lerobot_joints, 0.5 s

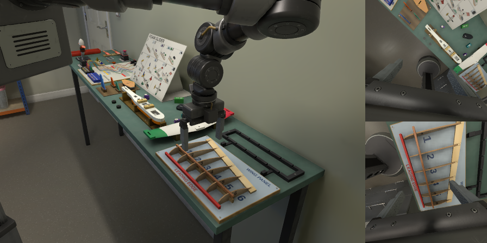R joints 78 65 -111 123 -66 -21 85, 346 -401 133, 0 -1 -100, 86 -51 0, 110. L joints 123 11 -129 70 -72 41 144, 624 201 453, 0 0 -100, 0 -100 0, 110. Torso joints 939. Base. Camera -276 -668 548, 78 42 -46, 47 -88 0
{"right_j1.pos": 77.9, "right_j2.pos": 65.0, "right_j3.pos": -110.5, "right_j4.pos": 123.0, "right_j5.pos": -65.7, "right_j6.pos": -21.2, "right_j7.pos": 84.9, "right_grip.pos": 100, "left_j1.pos": 123.1, "left_j2.pos": 10.8, "left_j3.pos": -129.1, "left_j4.pos": 69.6, "left_j5.pos": -72.0, "left_j6.pos": 41.3, "left_j7.pos": 144.0, "left_grip.pos": 100, "t1.pos": 939.3, "forward.pos": 0.0, "left.pos": 0.0, "turn_left.pos": 0.0}

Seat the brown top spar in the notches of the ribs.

{"done": true}
